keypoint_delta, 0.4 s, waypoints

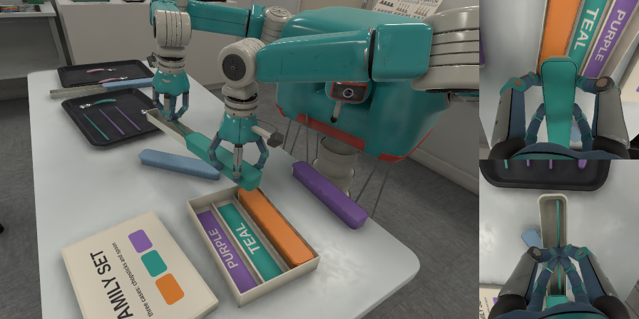R -157 340 674, -11 99 10, 99 12 -4, 2, tips 0 -7 122, 8 0 122, 0 8 122, -8 0 123. L 15 354 485, 0 100 1, -2 1 -100, 56, tips 0 35 122, 35 0 122, 0 -35 123, -35 0 122. Base. Camera 455, 3 57 82, 100 -6 0

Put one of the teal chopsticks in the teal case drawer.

R500500500479498501521503499t500489501i510500501m500510501r491500500 L500500499500500517499500488t500473489i463502482m501538482r537503481 B500500500
